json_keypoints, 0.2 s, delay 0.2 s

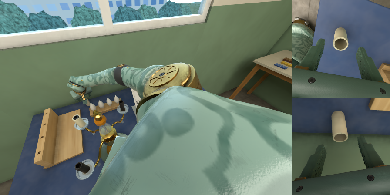R 619 -481 84, 40 -26 -88, 52 85 -1, 58. L 531 82 81, 0 -1 -100, 68 -73 1, 58. Base. Head -76 47. Camera 71 -78 635, 16 -67 -73, -97 -24 0
{"right": {"points": [570.8, -449.6, 189.4, 598.4, -513.7, 84.3, 639.2, -447.3, 83.3]}, "left": {"points": [530.9, 83.1, 200.9, 557.6, 53.4, 81.3, 504.9, 110.5, 80.6]}, "base": [0.0, 0.0, 0.000], "head": [-1.332, 0.816]}

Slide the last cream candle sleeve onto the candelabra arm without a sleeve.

{"right": {"points": [571.2, -449.3, 179.4, 599.1, -513.5, 74.4, 639.9, -447.1, 73.5]}, "left": {"points": [531.0, 83.1, 200.8, 557.6, 53.4, 81.1, 504.9, 110.5, 80.5]}, "head": [-1.330, 0.817]}
